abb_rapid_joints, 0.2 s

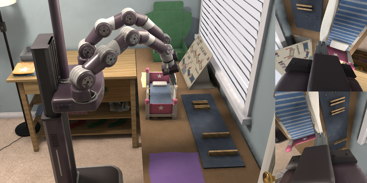R joints -31 60 -9 75 -15 41 -43, 572 75 981, 28 -3 -96, 95 -10 28, 2. L joints 6 41 17 76 0 31 -103, 598 247 980, 27 3 -96, -96 12 -27, 2. Torso joints 757. Base. Camera 241 -1549 1876, 6 86 -50, 100 -8 -2
T_ROB_R: MoveAbsJ [-31.0,60.2,-8.7,75.0,-15.0,41.1,-42.5], vmax, fine, tool0;
T_ROB_R: g_MoveTo 2.0;
T_ROB_L: MoveAbsJ [6.1,40.6,17.0,75.6,0.3,30.8,-102.8], vmax, fine, tool0;
T_ROB_L: g_MoveTo 2.0;
Set_torso [756.8];
Set_base [0.0,0.0,0.0];

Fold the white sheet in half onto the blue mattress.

T_ROB_R: MoveAbsJ [-31.0,60.2,-8.6,75.2,-15.3,40.8,-42.2], vmax, fine, tool0;
T_ROB_R: g_MoveTo 1.6;
T_ROB_L: MoveAbsJ [6.1,40.8,16.9,75.5,0.3,30.9,-102.8], vmax, fine, tool0;
T_ROB_L: g_MoveTo 0.9;
